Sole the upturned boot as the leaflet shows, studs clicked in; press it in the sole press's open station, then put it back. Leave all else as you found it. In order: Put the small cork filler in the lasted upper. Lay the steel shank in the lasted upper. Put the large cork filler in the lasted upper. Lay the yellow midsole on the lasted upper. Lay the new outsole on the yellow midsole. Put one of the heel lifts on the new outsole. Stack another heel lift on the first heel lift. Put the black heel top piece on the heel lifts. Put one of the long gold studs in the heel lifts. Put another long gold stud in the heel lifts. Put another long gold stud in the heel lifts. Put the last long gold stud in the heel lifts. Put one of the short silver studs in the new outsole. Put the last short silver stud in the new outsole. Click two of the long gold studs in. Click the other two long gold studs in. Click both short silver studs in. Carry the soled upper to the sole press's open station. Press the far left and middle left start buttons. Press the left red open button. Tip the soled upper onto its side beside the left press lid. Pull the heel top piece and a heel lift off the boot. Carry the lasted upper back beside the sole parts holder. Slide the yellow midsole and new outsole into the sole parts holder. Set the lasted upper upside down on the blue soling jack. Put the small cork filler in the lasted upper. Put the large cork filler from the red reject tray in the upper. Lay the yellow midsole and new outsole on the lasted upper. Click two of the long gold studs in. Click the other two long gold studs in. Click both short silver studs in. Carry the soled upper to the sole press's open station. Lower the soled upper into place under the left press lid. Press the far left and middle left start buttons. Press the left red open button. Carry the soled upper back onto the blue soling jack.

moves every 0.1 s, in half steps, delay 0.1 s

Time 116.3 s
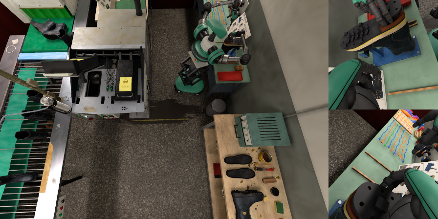C574 R715840591500600500493500600073t515501625i524588625m506590625r490543555l478542551e725800482 L716829652490597522461476589071t515512623i515396624m506457574r490460566l479461559e637802672

R500516500t499508500i500497500m500495499
R501510498t500503500i500499500m500498500
Rt500499500i500501500m500501500
Ri500501500m500501500
R498500499t500498500i500502500m500502500
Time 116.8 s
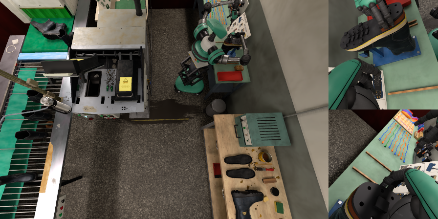C574 R716843591500600502492498600075t515500624i524589625m506591625r490543555l478542551e726801481 L716829652490597522461476589071t515512623i515396624m506457574r490460566l479461559e637802672

Rt500498500i500503500m500502500
Rt500495500i500507500m500507500r500499501l500499501
Ri500508500r500499502
Rt500499500r500498506l500499504
Rr500499504l501499504
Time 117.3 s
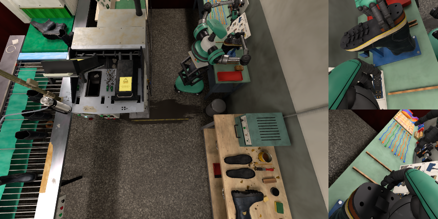C574 R716843591500600502492498600087t515495625i524597625m507598625r490542556l478541551e726801481 L716829652490597522461476589071t515512623i515396624m506457574r490460566l479461559e637802672

Rt500501500r500498507l501499506
Rt500499500r500499505
Rt500499500r500499504l501499504
Rr500500502l500500502
hold
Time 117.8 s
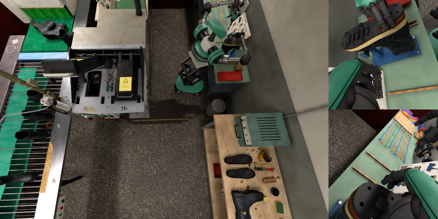C574 R716843591500600502492498600089t515495625i524599625m507599625r490540565l479539559e726801481 L716829652490597522461476589071t515512623i515396624m506457574r490460566l479461559e637802672

hold
R500470500
R500442500
R500430500
R500440500
R500462500e494482504
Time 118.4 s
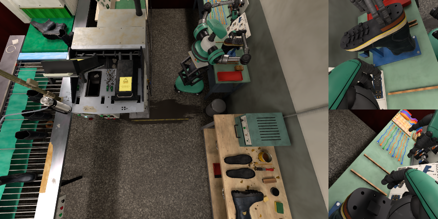C574 R716834591500600502492498600089t515495625i524599625m507599625r490540566l478539559e725799482 L716829652490597522461476589071t515512623i515396624m506457574r490460566l479461559e637802672

hold
R500498500
hold
hold
hold
hold
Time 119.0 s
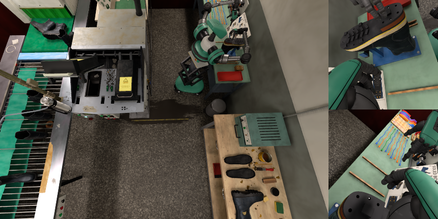C574 R716829591500600502492498600089t515495625i524599625m507599625r490540566l478539559e724796483 L716829652490597522461476589071t515512623i515396624m506457574r490460566l479461559e637802672

hold
R501500498
hold
R500500500
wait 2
Rt500499500i498501500m499488499
Rt500497499i495504499m498467489
Rt500495499i493505499m499450467
Rt500494499i493505499m501459453
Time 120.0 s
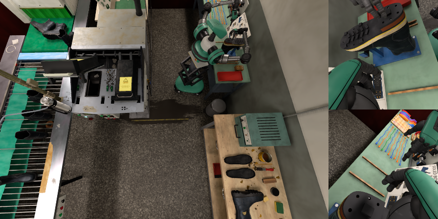C574 R716829591500600502492498600084t515494624i522601625m505584623r490540566l478539559e724796483 L716829652490597522461476589071t515512623i515396624m506457574r490460566l479461559e637802672

Rm502479462
Rm501495481
hold
hold
R520500478500506500500t500507502i500498501
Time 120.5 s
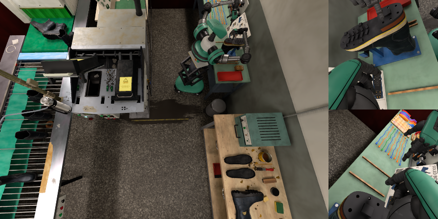C574 R716829591500600502492498600071t515488623i515604624m506543575r490540566l478539559e724796483 L716829652490597522461476589071t515512623i515396624m506457574r490460566l479461559e637802672

R542500454500514500500t500513502i500492501
R561500432500520500500t500515500i500488501
R570502420500522500500t500512497i500488497e475520432
R574510416498524499500t500509491i500489491
R573520419498524499500t501512484i501488484
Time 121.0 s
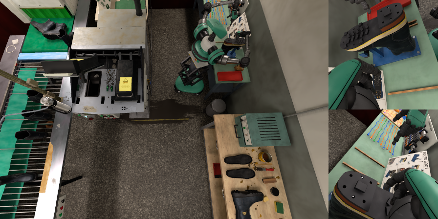C574 R727829579500600502504498600048t515504624i515591625m506543575r490540566l478539559e721800471 L716829652490597522461476589071t515512623i515396624m506457574r490460566l479461559e637802672

R570536422498526499500t501509486i501489486
R566548425498526499500t501510490i501490491
R561562432498526499500t501511496i501490497
R554574440500526500500t501510498i501494499
R547586446500526500500t500503500i501495500e472532463
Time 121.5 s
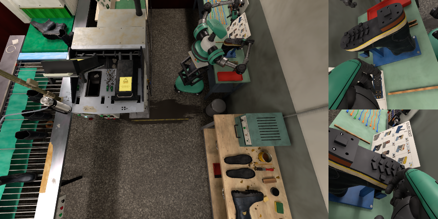C574 R745839559500600501527499596023t517520607i517573608m506543575r490540566l478539559e714810456 L716829652490597522461476589071t515512623i515396624m506457574r490460566l479461559e637802672

R543590451498524499500i501497500
R540592453498522499500i500497500
R539596455498524499500t500502500
R541596456498524499500t500502500
R539594455498524499500t500503499i500497499m500500499r500500499l501500499
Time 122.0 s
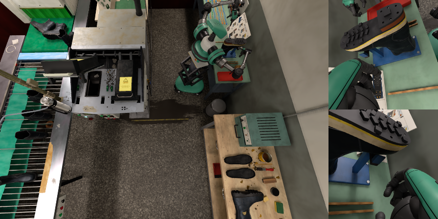C574 R757863546500600501547499588016t517524607i517567608m506543575r490540566l478539559e708818448 L716829652490597522461476589071t515512623i515396624m506457574r490460566l479461559e637802672

R539594455500524500500t500502500i500499500r501500500l501500500
R539594457500522500500t500501500i500499500r501500500
R532588463501520498500t501501500i500501500r500500501
R524580471499514497500i500501500m500500501
R514568482498508499500e507506505
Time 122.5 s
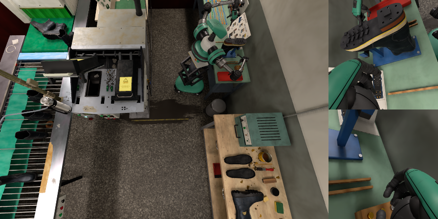C574 R767887536500600500564500577012t517527606i517566608m506543574r491540566l479539559e706824446 L716829652490597522461476589071t515512623i515396624m506457574r490460566l479461559e637802672

R507554492500504500500e510504508
R503530499e507498505
Re502498501
hold
hold
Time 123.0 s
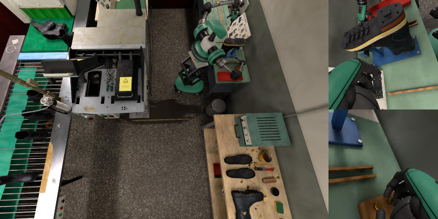C574 R770899533500600500567500574012t518527606i517566608m506543575r490540566l479539559e708825448 L716829652490597522461476589071t515512623i515396624m506457574r490460566l479461559e637802672

hold
hold
R503514499
R505528498498502499500
R505534498
R501528498
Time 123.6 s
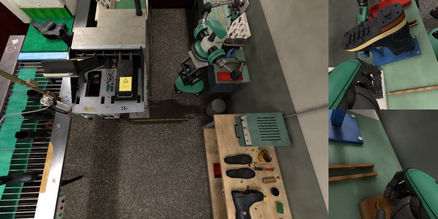C574 R770902533500600499567500574012t518527606i517566608m506543575r490540566l479539559e709825448 L716829652490597522461476589071t515512623i515396624m506457574r490460566l479461559e637802672

R500516500
hold
R498504499
Rt500503500i500498501
Rt500505500i500496501
hold
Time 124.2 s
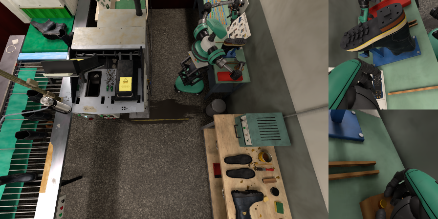C574 R771905533501600500568500574012t518528606i518566607m506543575r490540566l479539559e709826449 L716829652490597522461476589071t515512623i515396624m506457574r490460566l479461559e637802672

Ri501496501
Rt500502500i501496501
Rt500497500i501496500
Ri500496500
Ri500496500
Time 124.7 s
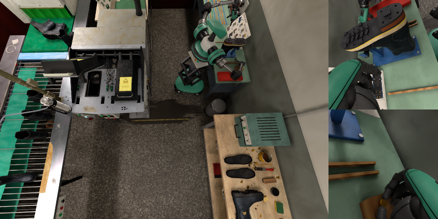C574 R771904533501600500568499574005t518532606i519560607m506543575r490540566l479539559e709826449 L716829652490597522461476589071t515512623i515396624m506457574r490460566l479461559e637802672

Ri500496501
Ri500496501
Ri500496501
Ri501496500
Rt500502500i500499500m500500499
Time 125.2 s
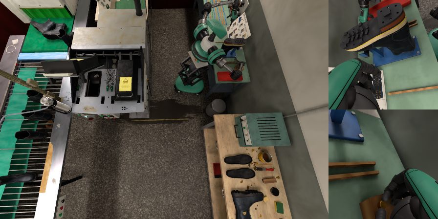C574 R771904533501600500568499574006t518528606i519555608m506543575r490540566l479539559e710826449 L716829652490597522461476589071t515512623i515396624m506457574r490460566l479461559e637802672

Rt500505499i500498499m500500498r500500498l500500499
Rt500506498i500497498m500500497r500500497l500500497
Rm500500497
Rm500500497r500500497l501500497
Rt500502498m500500497r500500497
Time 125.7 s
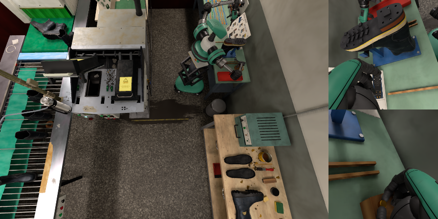C574 R770904533501600500567499574003t518532606i519556607m506543572r490540564l479539557e709826449 L716829652490597522461476589071t515512623i515396624m506457574r490460566l479461559e637802672

Rm500500497l501501498
R501504498m500500497r500500497l500500498
R501496498
R501484498m500500497r500501497l500500498
R500472500500500500500
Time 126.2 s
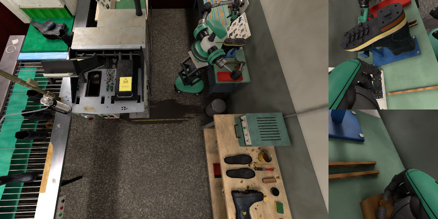C574 R770904533501600500567500574003t518532606i519557608m506543567r490540559l479540554e709826449 L716829652490597522461476589071t515512623i515396624m506457574r490460566l479461559e637802672

R500464500i501494497m500500497r500501498l500501498
R500464500
R500464500m500501498r499501499l500501499
R500462500
R497454501
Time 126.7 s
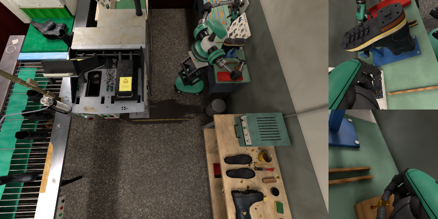C574 R771895533501600500567500574003t518532606i519556608m506544563r490541557l478541551e708825447 L716829652490597522461476589071t515512623i515396624m506457574r490460566l479461559e637802672

R489440513m500501500r500501499l500501499
R477428532
R466420549
R457418558
R454418561e520472519
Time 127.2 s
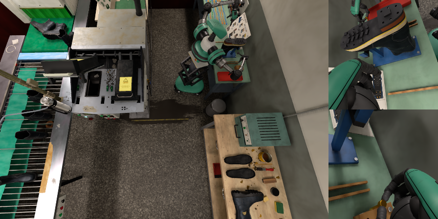C574 R765878540501600500568500574003t518532606i519556608m506545563r490542556l478542551e707822447 L716829652490597522461476589071t515512623i515396624m506457574r490460566l479461559e637802672

R454418561e525466525
R454416561e525464529
R454418561e527464534
R454418561
R454418561
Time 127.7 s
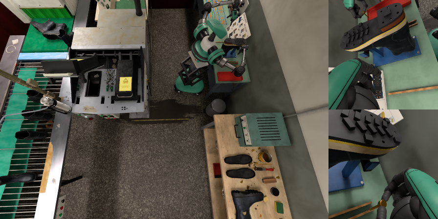C574 R753857555501600500568500574003t518532606i519556608m506545563r490542556l478542551e713814453 L716829652490597522461476589071t515512623i515396624m506457574r490460566l479461559e637802672

R454416561
R454418561
R453422565e521446560
R449428568e516442562
R445436573e514444568
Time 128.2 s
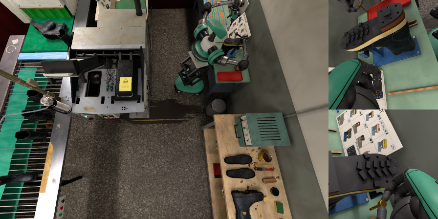C574 R740837572501600499568500574003t518532606i519556608m506545563r490542556l478542551e719803467 L716829652490597522461476589071t515512623i515396624m506457574r490460566l479461559e637802672

R441446578e511446575
R437464583
R436484584
R446504571
R464520548502498501500
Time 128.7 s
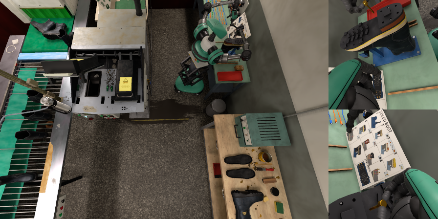C574 R724827592501600499567500574003t518532606i519556608m506545563r490542556l478542551e722790487 L716829652490597522461476589071t515512623i515396624m506457574r490460566l479461559e637802672

R480524524
hold
hold
R501500498
R500500500
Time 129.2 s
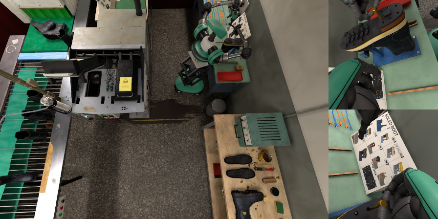C574 R721831597500600500567500574003t518532606i519556608m506545563r490542556l478542551e723789494 L716829652490597522461476589071t515512623i515396624m506457574r490460566l479461559e637802672

hold
R500502500503500499500e497496497
R500504500
R501508498503500497500
R501510498
R500512500
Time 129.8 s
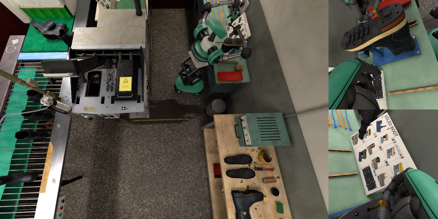C574 R721832597501600501567498574003t518532606i519556608m506545563r490542556l478542551e723789493 L716829652490597522461476589071t515512623i515396624m506457574r490460566l479461559e637802672

R500512500
R500518500502500501500
R499524497
R499528497
R499528497t500501499i501495497r500501500
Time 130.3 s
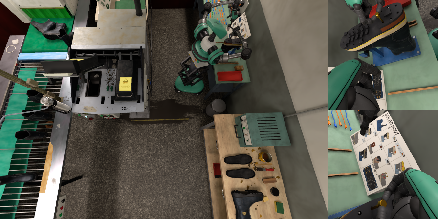C574 R721836597501600503567497574003t518532606i519556608m506545563r490542556l478542551e724790492 L716829652490597522461476589071t515512623i515396624m506457574r490460566l479461559e637802672

R498520499i501498499
Rt500499500i500501500r500499500
Rt500499500r500499500
Rt500498500i499502500
Rt500497500i500502500
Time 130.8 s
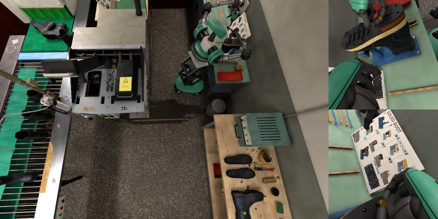C574 R721841596501600503567497574005t518531606i519558608m506545563r490542556l478542551e725792492 L716829652490597522461476589071t515512623i515396624m506457574r490460566l479461559e637802672

Rt499495500i499506500m500500501r500500501l500500501
Rt499497500i499507500m500499505r500500503l500498503
Rt500499500i499505500m500500506r500499503l501497504
Rt500502500m500500506r500499507l500499504
Rm500500506l500500502
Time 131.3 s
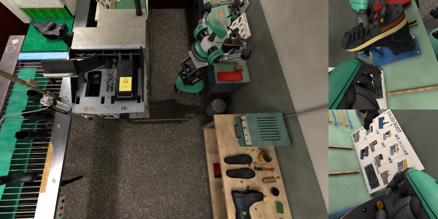C574 R721840596501600503567497574013t517527606i517565608m506544567r490541559l478540553e725792492 L716829652490597522461476589071t515512623i515396624m506457574r490460566l479461559e637802672

Rm500499505l500500502
Rr500500502
Rr500500502l501500502
hold
Rl500500502
R500496500
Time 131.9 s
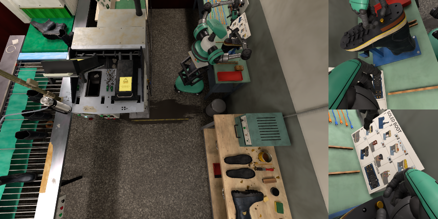C574 R721840596501600503567497574011t517529606i517566608m506544574r490541566l479540557e725792492 L716829652490597522461476589071t515512623i515396624m506457574r490460566l479461559e637802672

R501476496
R506452491t500499500i500501500l501500501e489484489
R520450467498498499500e487490463
R537466439498496499500e490512434
R551494419500494500500t500499500e491534415
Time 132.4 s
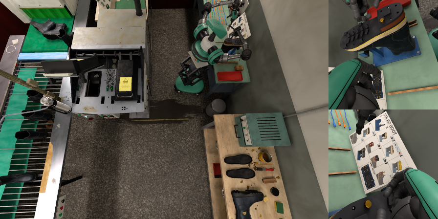C574 R723833592502600502566497575012t517528606i517566608m506544574r490541566l479540559e723790489 L716829652490597522461476589071t515512623i515396624m506457574r490460566l479461559e637802672

R559520416499492502500e488544411
R560542420499492502500
R559554429498492499500
R557564437498492499500
R558568441498492499500
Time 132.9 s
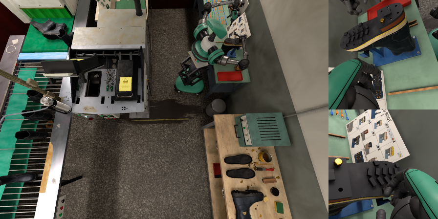C574 R739840573501600502561498579013t517527606i517566608m506544574r490541566l479540559e720802468 L716829652490597522461476589071t515512623i515396624m506457574r490460566l479461559e637802672

R558572441500492500500
R557574443500492500500
R555574442500492500500
R556572445498494499500
R556572445498494499500e481524473
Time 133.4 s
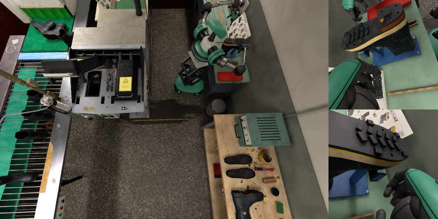C574 R754859558501600502555498583013t517527606i517566608m506544574r490541566l479540559e715814456 L716829652490597522461476589071t515512623i515396624m506457574r490460566l479461559e637802672

R556574445498492499500e483520478
R555574442500492500500
R555574442500494500500
R557572443500494500500
R556572445498492499500
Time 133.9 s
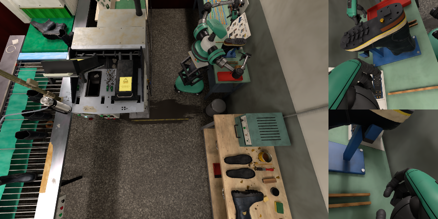C574 R769878544501600501550499587013t517527606i517566608m506544574r490541566l479540559e711821451 L716829652490597522461476589071t515512623i515396624m506457574r490460566l479461559e637802672

R546570454498494499500
R536568465498496499500
R522562477500496500500
R511552487
R501532496
